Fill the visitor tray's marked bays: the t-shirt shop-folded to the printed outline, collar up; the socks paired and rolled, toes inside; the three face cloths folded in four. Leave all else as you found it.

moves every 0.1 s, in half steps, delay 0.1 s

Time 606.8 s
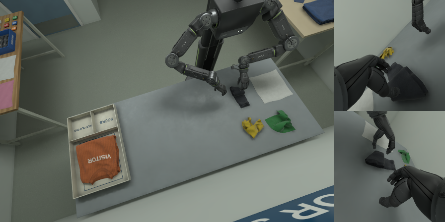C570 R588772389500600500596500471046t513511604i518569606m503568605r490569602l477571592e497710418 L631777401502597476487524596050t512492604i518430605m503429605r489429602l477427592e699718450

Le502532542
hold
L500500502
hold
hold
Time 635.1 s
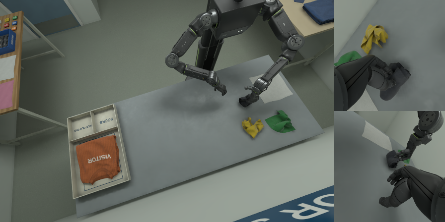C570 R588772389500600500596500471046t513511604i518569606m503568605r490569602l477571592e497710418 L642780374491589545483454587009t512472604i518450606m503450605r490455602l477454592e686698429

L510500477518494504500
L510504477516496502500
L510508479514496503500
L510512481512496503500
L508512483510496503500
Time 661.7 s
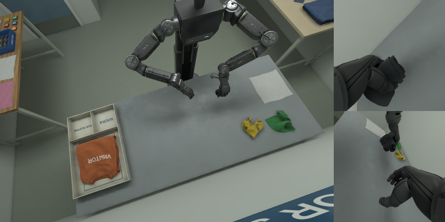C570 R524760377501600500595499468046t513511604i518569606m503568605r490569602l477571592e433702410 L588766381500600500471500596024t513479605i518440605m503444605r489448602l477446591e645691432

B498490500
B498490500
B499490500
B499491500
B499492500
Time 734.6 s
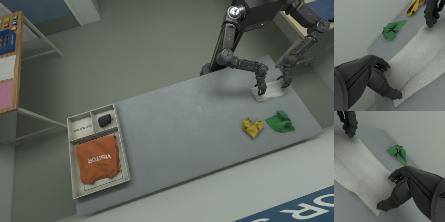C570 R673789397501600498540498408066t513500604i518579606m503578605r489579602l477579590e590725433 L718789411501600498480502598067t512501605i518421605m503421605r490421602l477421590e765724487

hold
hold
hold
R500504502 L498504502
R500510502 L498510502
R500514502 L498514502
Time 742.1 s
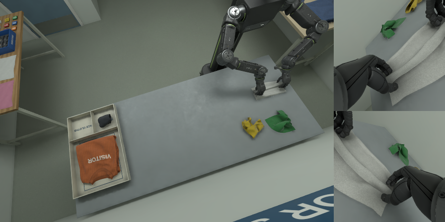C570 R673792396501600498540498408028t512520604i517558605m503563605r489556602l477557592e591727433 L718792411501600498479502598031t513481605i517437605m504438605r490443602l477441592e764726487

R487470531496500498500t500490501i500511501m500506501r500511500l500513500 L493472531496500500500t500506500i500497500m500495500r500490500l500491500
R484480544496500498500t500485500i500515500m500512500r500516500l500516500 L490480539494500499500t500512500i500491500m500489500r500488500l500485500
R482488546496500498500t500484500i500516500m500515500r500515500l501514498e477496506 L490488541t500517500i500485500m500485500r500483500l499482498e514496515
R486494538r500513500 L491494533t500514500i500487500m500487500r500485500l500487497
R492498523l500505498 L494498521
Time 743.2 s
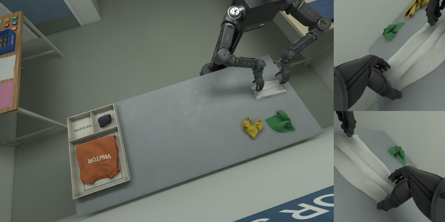C570 R670786406502600495540495409066t512500605i518578606m503579605r489579602l477577591e585725434 L716786419501600495480505598065t513500605i517422605m503422605r490421603l476421590e768724492

Rt500511500i500489500m500488500r500489500l500488500 Lt500489500i500511500m500512500r500511500l500517501
Rt500510500i500490500m500488500r500489500 Lt500490500i500511500m500512500r500511500l500512500
Rt500510500i500489500m500488500r500488500l499493499 Lt500490500i500512500m500512500r500512500l500505500
Rt500510500i500488500m500489500r500489500 Lt500490500i500511500m500510500r500511500l500503500
Rt500510500i500494500m500494500r500494500l500495500 Lt500490500i500506500m500505500r500506500
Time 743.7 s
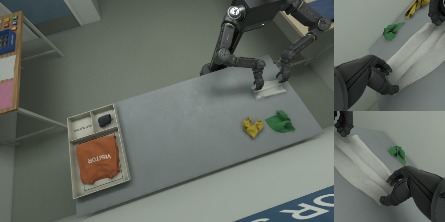C570 R670786405502600496540495409034t512515605i518563606m503561606r489562603l477562592e585725434 L716786419501600495480505598033t513485605i517439606m503440605r490438603l477441592e768724492

Rt500504500i500495500m500497500r500496500 Lt500496500i500503500m500503500r500504500
Li500502500m500501500
Rt501505498i500495499m500497499 Lt500494498i500505499m500503499
Rt500502500i500499500m500499500 Lt500498500i500501500m500501500
Rt500501500 Li500499500
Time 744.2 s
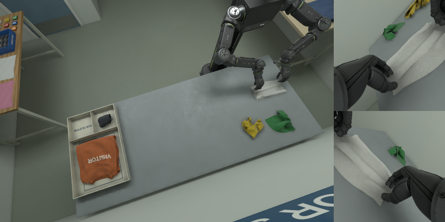C570 R670786405502600496540495409019t513523604i517554605m503555605r489556603l477558592e585725434 L716786419501600495480505598018t513477604i517446605m504445605r490444603l477442592e768724492

hold
Ri500501500 Lm500499500
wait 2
R497504506 L497504508
R495508513500498500500 L491508515
R492518519 L490518521502502500500
R492524521502496502500 L488524523
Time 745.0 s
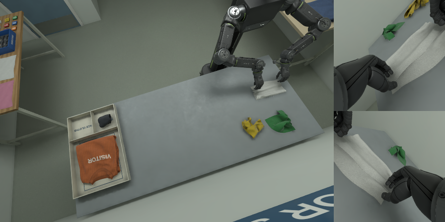C570 R669787407502600496541495409020t513523605i518556606m503555606r489556603l477558592e585725434 L716787421501600495480505598020t513477605i517444605m503444605r490444603l477442592e768724492

R494530517 L492530517502502502500
R497530510 L493530511
R498530504 L497530506
R498526502 L498524504
L500516502
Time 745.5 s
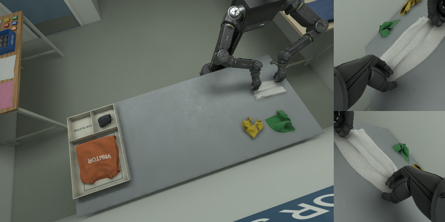C570 R668793409501600497542496409020t513523605i518556606m503555606r489556603l477558592e584729436 L714793423500600497481503598020t513477605i517444605m503444605r490444603l477442592e767728493

R498506502
hold
Lt500501500
hold
Rt500502500i500496500m500497500r500496500l500497500 Lt500497500i500503500m500502500r500504500l500503500
R500504498t500504500i500494500m500495500r500494500l500495500 L500506498t500495500i500505500m500504500r500506500l500505500
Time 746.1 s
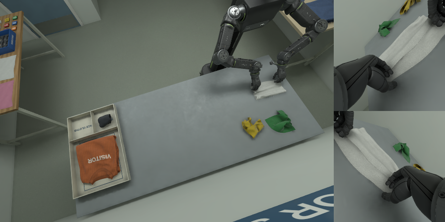C570 R668794409502600497542496409019t513524604i518556606m503555605r489556603l477558592e584730436 L714795423500600497481503598020t513477604i517444605m503444605r490444603l477442592e767728493

R502504496i500494500m500495500r500494500 Li500505500m500504500r500506500
Rt500505500i500493500m500495500r500494500l500495500 L501506494498500498500t500494500i500506500m500505500r500506499l500505500
R503504494t500505500i500494500m500495500r500494500l500495500 Lt500493500i500506500m500505500r500506499l500505500
R503506494498500498500t500505500i500493500m500495500r500494500l500495500 L501506494t500493499i500506500m500505500r500506500l500505500
R501506494t500506500i500493499m500495500r500494499l500495500 L501506494t500492499i500506500m500505500r500505500l500505500
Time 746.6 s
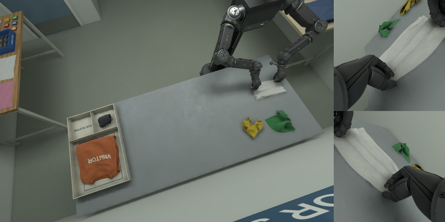C570 R668794408501600497542496409008t512526605i518547606m503548605r489547603l477550592e585730436 L714794423501600496481504598010t512474605i517453606m503451605r490453602l476450592e767728492

R502506496t500507499i500493498m500494499r500494499l500495500 L503506494498500500500t500492499i500506499m500505500r500505500l500505500
R501506494498500500500t500508499i500494498m500494500r500494500l500495500 L503506494i500507498m500505500r500505500l500505500
Rt500508499m500495500l500495500 L502506496t501494499m500505500r500505500l501505500
Rt500507499m500496500l500495500 L500506496498500498500t500493500m500505500l501505500
Rt500508499 L500506498m500505500
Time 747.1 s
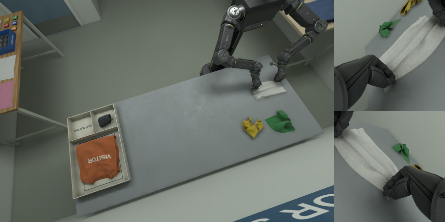C570 R669794407502600496542495409000t512530605i518539605m503541606r489539603l476544592e585730436 L715795422500600495481505598000t512468605i518459605m503457605r489460602l476457592e766729492

Rt500509499 Lt501491499
Rt501513496i499497499m500496498l501499500 Lt502485495i499505498m500504498
Rt504530486i498487494m501491495 Lt504468485i498514493m501508495
Rt507541473i497479488m502488493 Lt507456472i497522487m502512492
Rt508541470i497476486m502488493 Lt509456470i497525486m502512493
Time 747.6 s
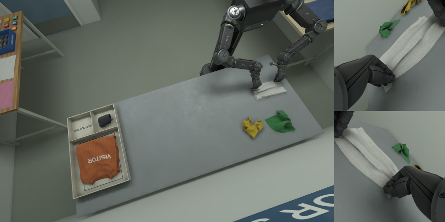C570 R669794407502600495542495409000t511537604i518541605m504537605r489538603l477540592e585730436 L715795421501600495481505598000t511460604i518459605m503462605r490462602l477460592e766729492

Lt508461472
Rt508535473 Lt508469476
Rt508534474 Lt508473479i496523486
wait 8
R498498502 L500496502
R498492502 L500490504
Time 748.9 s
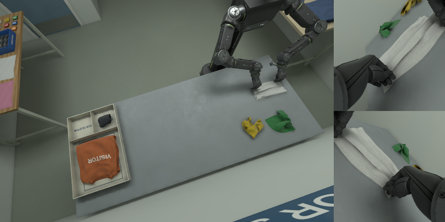C570 R669795407502600495542495409000t512543602i518539605m503536604r489538603l477540592e585730436 L715795421501600494481506598000t511447599i518461604m504468602r490462602l477460592e766729492

R498482502498500498500 L498480504e504486498
R500472502 L498472504498500500500e506482497
R498466504496500498500e495480494 L498466504496500500500
R498464502 L500464504
R498464502498500498500 L500466504496500498500t502515505i500497501m499491503r500496500l500497500
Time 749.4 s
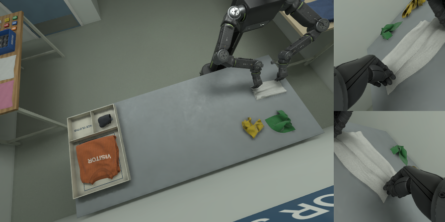C570 R669790407503600494542493410000t512544602i518540605m503536605r489538603l477540592e584728436 L715790422501600493481507598000t511447599i518462604m504468602r490462602l477460592e768726492

R498468502498500498500t501493503i500502501m500505501r500504500l500504500 L500468504t501517504i500496501m499490503l500496500
R498472502t500492502 L498474502t501516505i500497501
R498480502i501502500 L498478502t501509503i500501499m499493502
R498488502t499497500i500498500 Lt500507504i500501499m498493503
Rt499500499i500497499m500503501 Lt500509505i501499499m498492504
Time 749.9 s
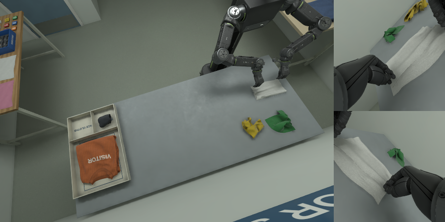C570 R669784407504600493542492410000t513540603i519544606m503538604r489542602l477544592e583725435 L715784422502600492481508598000t511451599i518460604m504466600r490458602l477456592e769724493

Ri500496499 L500498502m498492504
R500498502 Lt500511505i501497500m498492503
Rm499503501 Lt499510504i501498500
Ri499497499 Lt499509503
Ri499498499
Li501498501
Ri500498499 Lt498509503i502499501m498496502
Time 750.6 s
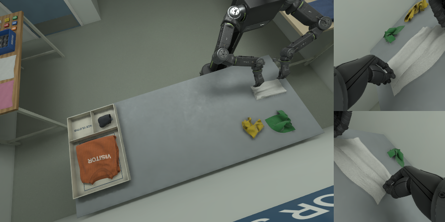C570 R669784407503600493542492410000t512540602i520543606m503538604r489542603l477544592e583724435 L715784422502600492481508598000t512451600i519460603m503463601r490458602l477456592e769723493

R502500498t498495501i500501501m499506502r500504500l499503501 L498500502500502500500t498511503i501498501m499494502r500498500l499498500
R507500493t498483502i501511503m499517503r500514501l498512501 L500500502500504500500t498517504i502492502m499489503r500495500l499494500
R515500486502500502500t498472501i500521502m499527503r500522501l499522501 L500502504500506500500t497522505i501486502m499487503r500492500l500493500
R520500482506498503500t499473501i500521501m500519501r500522500l501522499 L502502504502508500500t497523505i501486502m499486503l501493500
R524502480506498503500t500483500i500515499m501514499r501514499l503511499 L503504506502510502500m499489502r500493500l500494500
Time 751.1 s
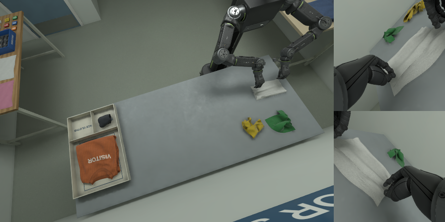C570 R670784406503600493542492410014t511527604i521553608m502553607r489554603l475555593e584725434 L715784422502600492483508598000t512457601i521456604m503457601r489454602l476452592e769723493

R524502478508498503500t501493500i498508498m501507498l501507499 L503504506502512502500m500495501l500496500
R522504480506498503500 L501504506502512502500t501502500i499499500m501498501
R520502482506498503500i498501499 L501504506504514500500i499500500
R517504486504500502500 L501506506504514500500t502499499i498501500
R515506488t501501501i499499499 L501506506504514500500
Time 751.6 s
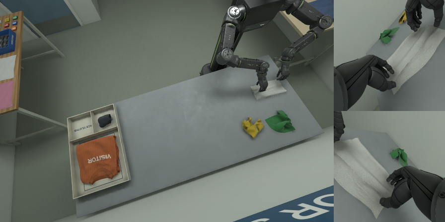C570 R675785401500600499544499410045t511510604i519568606m503568605r490568603l477570592e590724432 L715785423500600494492506599017t510475605i521446605m503446604r489447602l477446592e771722495

R513508491 L501506506504512500500m500501501
R513508493500500500500 L501506506506512499500t501500500i499501500
R512508495 L501506506506512499500
R508508497 L501506506504512500500i499501500
R504508498 L499506506504510500500
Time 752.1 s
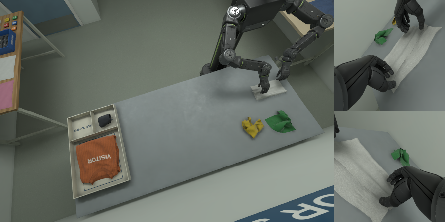C570 R678786399500600500544500410044t512511604i518567605m503568605r490568602l477570592e595725432 L716787424500600498501502600015t512475604i519447605m503447605r489447602l477446592e771721496

R502506500e510496497 L499504506502508500500
Re506496497 L498502504502506500500
hold
hold
hold
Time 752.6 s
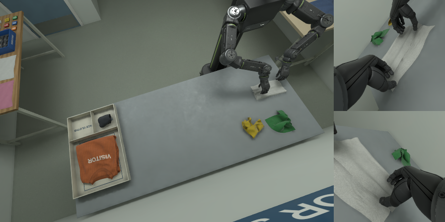C570 R679788399500600500543500410044t512511604i518567605m503568605r490568602l477570592e596725432 L716788425500600500507500600015t512475604i518448605m503447605r489447602l477446592e772721496

R498504502 L498504502
R498508502 L498510502502500500500
R500514502 L496518504
R500518502 L497522506504500500500e493506493
R498520502 L497524508e493506493
R498520502 L497524506504500500500
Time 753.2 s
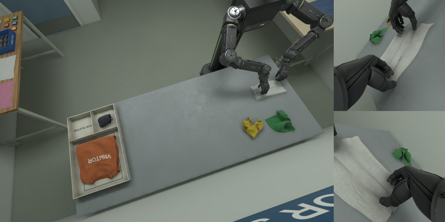C570 R679789399500600500544500410044t512511604i518567605m503568605r490568602l477570592e596726432 L716790425500600501507499600015t512475604i518448605m503447605r489447602l477446592e771722496

R498516500 L499520506
R498514500 L498516504
hold
Lm501500500
hold
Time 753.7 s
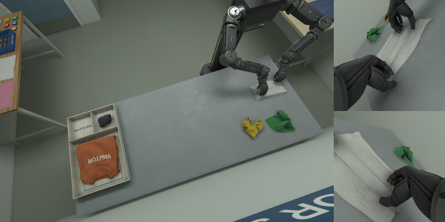C570 R679794398500600500544500410044t512511604i518567605m503568605r490568602l477570592e597728433 L715795426500600503507497600014t512475604i518448605m503448605r489447602l477446592e770723495

Li499499501
hold
Rt500503500i500497500m501497500r500497500l500499500 Lm500499501
Rt500505500i500495500m501495500r500495500l500497500 Lt501499500
Rm500495500r500495500
Rt500504500i500495500m500495500r500495500l500497499 Li500498500
Rt500504500i500495500m500495500r500494500l500497499
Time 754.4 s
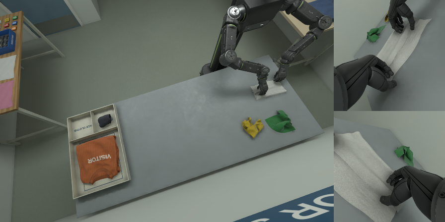C570 R679794398500600500544500410036t512515605i518563605m504564605r490564603l477567592e597728433 L715795426500600503508497600013t512474604i517448605m504448605r489447602l477446592e770723495

Rt500504500i500495500m500495500r500494500l500496500 Lm499499500
Rt500504500i500495500m500495500r500494500l500494500 Li501498501
Rt500504500i500495500m500495500r500494500l500494500 Li501497501
Rt500504500i500495500m500495500r500494500l500495500
Rt500505500i500495500m500495500r500494500l500495500 Lm500499501
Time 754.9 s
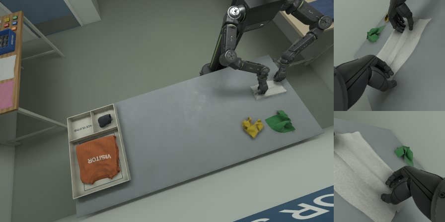C570 R679794398500600500544500410023t512520605i518556605m503557605r490555603l476560592e597728433 L715795426500600503507497600013t513474604i518448605m503447605r489447602l477446592e770723495

Rt500505500i500495500m500495500r500494500l500495500
Rt500505500i500495500m500495500r500494500l501495500
Rt500505500i500495500m500495500r500494499l501495500
Rt500505500i500495500m500495500r500494499l500495500 Li500497501
Rt500506500i500494500m500495500r500494500l500495500 Lm501499501
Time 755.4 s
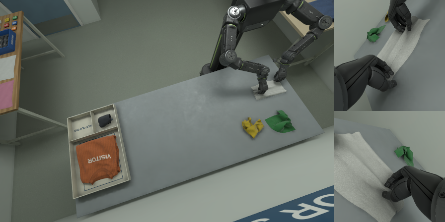C570 R679794398500600500544500410010t513527605i518549605m504549605r490546603l477553592e597728433 L715795426500600503507497600013t513474604i518448605m503447605r489447602l477446592e770723495

Rt500506500i500494500m500495500l500495500
Rt500507500i500493499m500495500r500495500l500495500
Rt500507499i499493498m500494499l500495500
Rt500509499m500493499l500495500
Rt501514496i499493498m500496498l500494500 Li500496501
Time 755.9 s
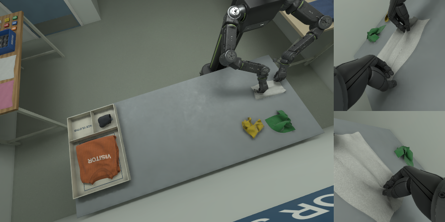C570 R679794398500600500544500410001t513530606i518543606m503544606r490539602l477545592e597728433 L715795426500600503507497600013t513474604i518448605m504448605r489447602l477446592e770723495

Rt503531486i498484493m501492495
Rt506545472i497476486m501488492 Lm499499500
Rt507547467i496473484m501486491
Rt507547468
hold
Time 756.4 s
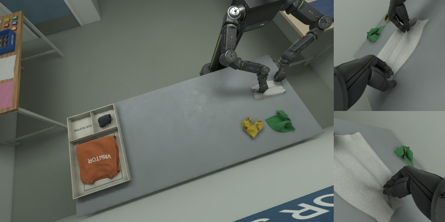C570 R679794399500600500544500410000t512533606i518543606m505543606r490538602l476539592e597728433 L715795426500600503508497600014t513474604i517448605m503447605r489447602l477446592e770723495

Rt508545469
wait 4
R500494502 Lm501499501
R498486504 Li501496501
R498480504
R498480504
R498486502
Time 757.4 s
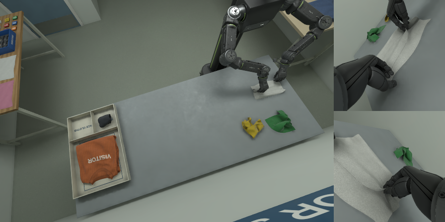C570 R679792399500600500544500410000t512535605i519543606m504543606r490538602l477539592e596727432 L715794426500600503507497600014t513474604i518448605m504447605r489447602l477446592e770723495

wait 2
Lm499499500
Li500495501
R500498502
R498494504498500498500
R499488508494500497500 Lm500500501
R497482512489500495500
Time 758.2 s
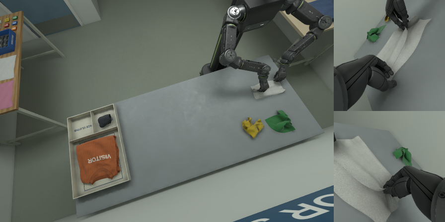C570 R679790399500600500544500410000t512535605i519543606m504543606r490538602l477539592e596726432 L715795426500600503507497600014t513474604i518447605m503447605r489447602l477446592e770723495

R496480517487500493500
R494482521485500493500 Li500496501
R492488525483500492500
R493494529481500492500e483510508
R493498531481500492500
